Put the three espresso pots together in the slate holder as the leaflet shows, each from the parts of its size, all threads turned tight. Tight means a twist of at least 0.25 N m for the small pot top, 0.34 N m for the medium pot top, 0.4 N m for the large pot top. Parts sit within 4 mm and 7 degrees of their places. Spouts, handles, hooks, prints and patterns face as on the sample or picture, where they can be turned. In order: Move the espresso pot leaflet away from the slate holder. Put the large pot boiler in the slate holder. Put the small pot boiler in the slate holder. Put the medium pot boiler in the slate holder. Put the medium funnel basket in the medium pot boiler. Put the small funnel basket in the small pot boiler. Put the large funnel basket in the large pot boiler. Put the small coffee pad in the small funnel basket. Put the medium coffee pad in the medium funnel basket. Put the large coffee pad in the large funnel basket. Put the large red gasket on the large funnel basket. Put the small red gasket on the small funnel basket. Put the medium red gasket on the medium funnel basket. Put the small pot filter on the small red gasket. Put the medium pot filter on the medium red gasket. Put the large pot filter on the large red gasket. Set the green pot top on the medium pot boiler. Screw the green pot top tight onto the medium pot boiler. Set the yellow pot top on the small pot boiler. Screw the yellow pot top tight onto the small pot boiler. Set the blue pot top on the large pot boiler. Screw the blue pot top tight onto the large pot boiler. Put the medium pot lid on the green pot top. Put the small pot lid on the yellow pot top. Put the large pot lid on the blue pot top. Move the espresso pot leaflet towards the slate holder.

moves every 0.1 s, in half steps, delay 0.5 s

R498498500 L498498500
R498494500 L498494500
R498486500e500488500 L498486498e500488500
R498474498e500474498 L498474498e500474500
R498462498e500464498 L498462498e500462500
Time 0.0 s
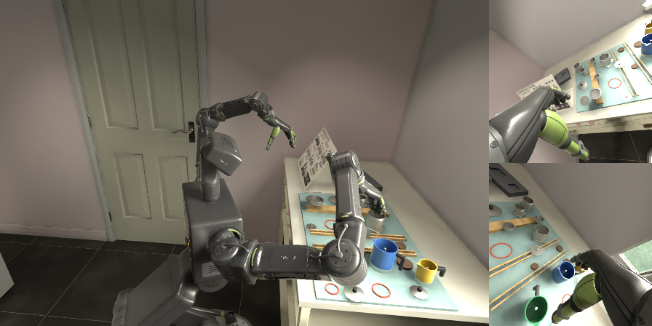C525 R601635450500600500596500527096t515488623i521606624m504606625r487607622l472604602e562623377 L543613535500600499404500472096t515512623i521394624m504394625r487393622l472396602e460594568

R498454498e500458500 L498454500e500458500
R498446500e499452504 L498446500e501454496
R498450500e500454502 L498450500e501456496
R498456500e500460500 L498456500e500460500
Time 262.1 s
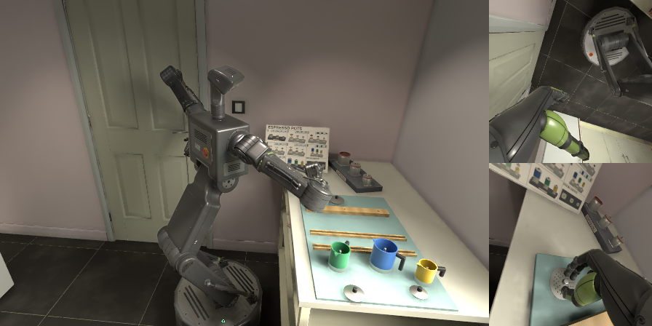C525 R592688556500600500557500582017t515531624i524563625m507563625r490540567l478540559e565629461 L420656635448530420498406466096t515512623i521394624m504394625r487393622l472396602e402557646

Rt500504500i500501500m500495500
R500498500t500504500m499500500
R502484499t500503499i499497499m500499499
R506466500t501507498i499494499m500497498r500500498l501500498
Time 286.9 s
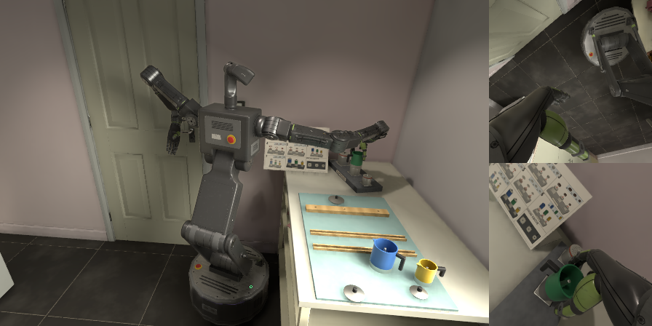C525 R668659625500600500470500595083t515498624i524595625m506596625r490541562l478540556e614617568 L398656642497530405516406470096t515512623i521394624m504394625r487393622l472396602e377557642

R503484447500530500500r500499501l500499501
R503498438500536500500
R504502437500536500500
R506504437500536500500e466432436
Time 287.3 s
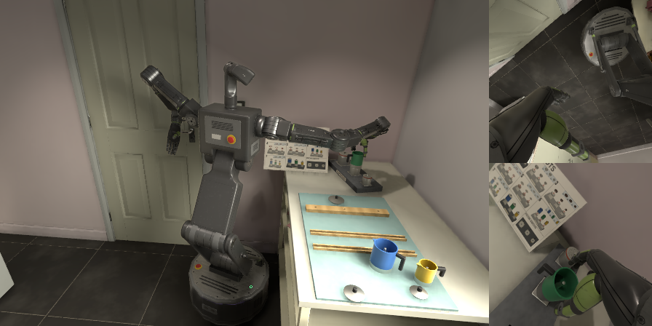C525 R668650625500600500472500596083t515498624i524595625m506596625r490541564l478540558e615614567 L398656642497530405516406470096t515512623i521394624m504394625r487393622l472396602e377557642

R505504439500536500500e467440449
R505506445502534501500e468454458
R504512451500530500500
R502532463500522500500
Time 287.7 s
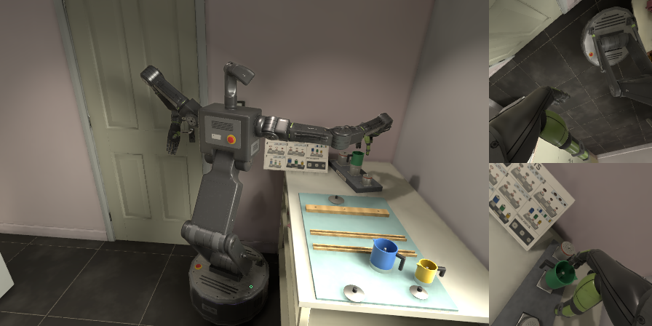C525 R669647613500600500494500600083t515498624i524595625m506596625r490540566l478539559e609602550 L398656641497530405516406470096t515512623i521394624m504394625r487393622l472396602e377557642

R503558476500514500500
R501578490
R500586500
R499570504498500499500
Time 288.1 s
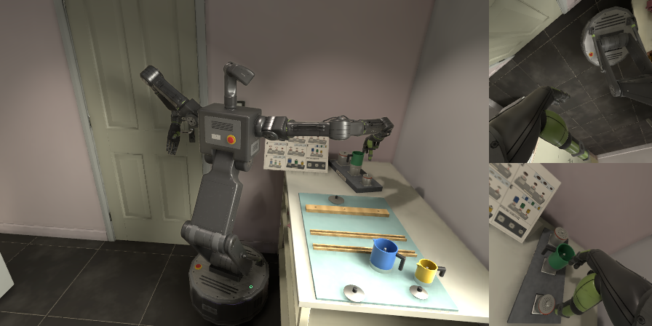C525 R670649600500600500520500598083t515498624i524595625m506596625r490540566l478539559e603592541 L398656641497530405516406470096t515512623i521394624m504394625r487393622l472396602e377557642

R499546504
R498522501
hold
hold
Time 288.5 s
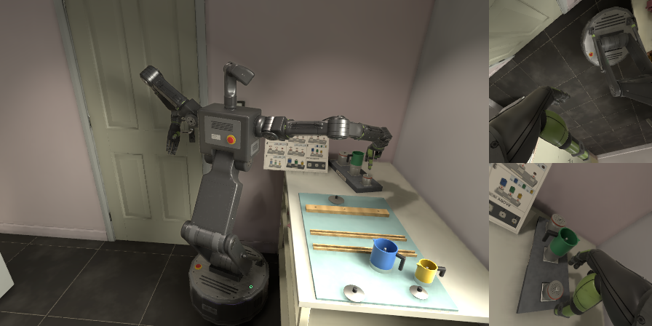C525 R671663595500600501529499596083t515498624i524595625m506596625r490540566l478539559e603595540 L398656641497530405516406470096t515512623i521394624m504394625r487393622l472396602e377557642

hold
hold
hold
R499482502
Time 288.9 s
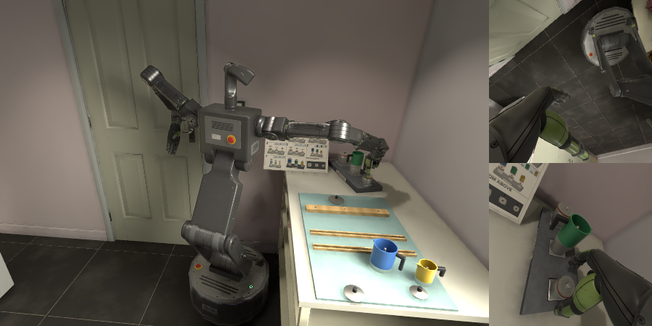C525 R671672595500600500529500596083t515498624i524595625m506596625r490540566l478539559e604597542 L398656641497530405516406470096t515512623i521394624m504394625r487393622l472396602e377557642

R499462502
R498438506
R497422510500496500500
R496416522500490500500
R496424536500484500500
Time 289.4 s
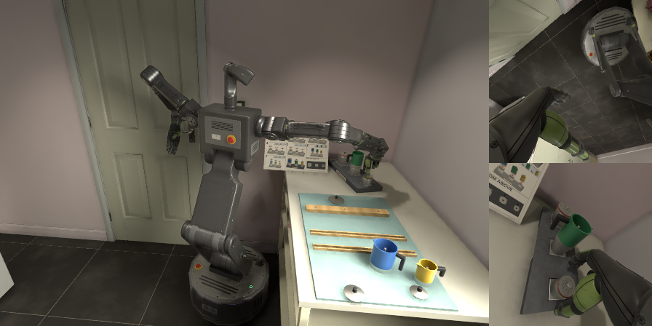C525 R671672595500600500529500596083t515498624i524595625m506596625r490540566l478539559e604596541 L398656641497530405516406470096t515512623i521394624m504394625r487393622l472396602e377557642

R495454555500476500500
R495484567500470500500
R496498574500468500500
R496502574500468500500
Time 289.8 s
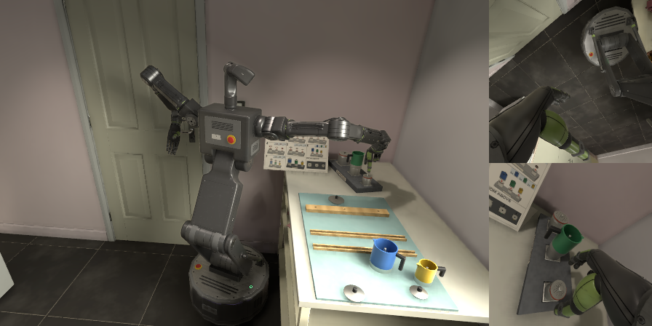C525 R671658596500600500527500596083t515498624i524595625m506596625r490540566l478539559e603593540 L398656641497530405516406470096t515512623i521394624m504394625r487393622l472396602e377557642

R494502571500468500500
R493500562500472500500
R494500548500480500500
R495498532500486500500
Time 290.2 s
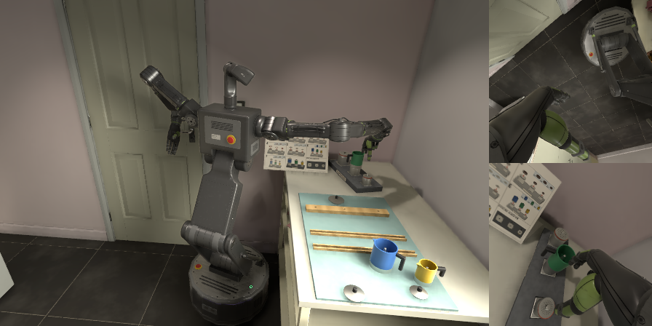C525 R670650608500600500508500600083t515498624i524595625m506596625r490540566l478539559e608601548 L398656641497530405516406470096t515512623i521394624m504394625r487393622l472396602e377557642

R496498515
R497498503501498498500
hold
hold
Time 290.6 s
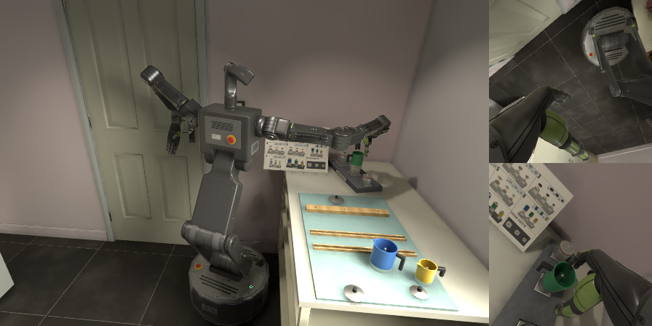C525 R669650623500600500486500599083t515498624i524595625m506596625r490540566l478539559e614613563 L398656642497530405516406470096t515512623i521394624m504394625r487393622l472396602e377557642

R497510497
R493524494
R495532496
R498530499t500506500i500494500m500494500
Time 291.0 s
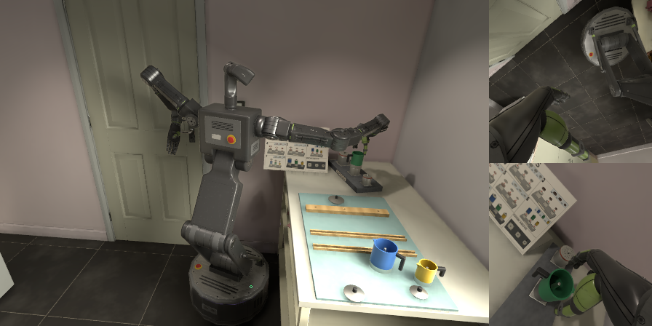C525 R669651626500600500481500598083t515498624i524595625m506596625r490540566l478539559e614614565 L398656642497530405516406470096t515512623i521394624m504394625r487393622l472396602e377557642

R498522501t500512500i500488500m500488500
R498514499t500511500i500488500m500488500
R498506499t500506500i500496500m500498500
Rt500506500i500498500m500498499r500500499l501500499
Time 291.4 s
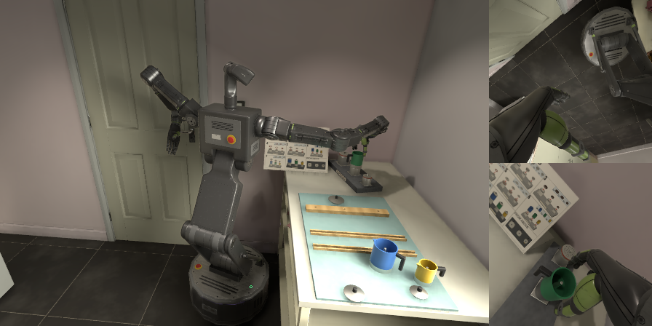C525 R668654625500600500481500598083t515498624i524595625m506596625r490540566l478539559e614614563 L398656642497530405516406470096t515512623i521394624m504394625r487393622l472396602e377557642

Rt501522498i499490500m500491498r500500497l501501498
Rt503538492i498481498m500482496l501500497
Rt503538491i498479498m500481496r500500497l501500497
Rt504542488i498473496m500475494r500500497l500500498
